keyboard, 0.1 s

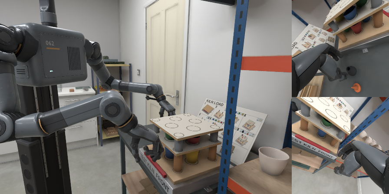R -1 324 521, 0 100 0, 97 0 25, 38, tips 17 20 124, 26 74 124, 6 74 125, -13 41 67. L 133 377 1009, 0 100 -1, -74 1 67, 55, tips 17 -11 123, 27 -82 125, 6 -82 125, -13 -41 66. Base. Camera 498, 0 21 98, 100 0 0

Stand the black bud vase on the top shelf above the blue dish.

L> f9 q2
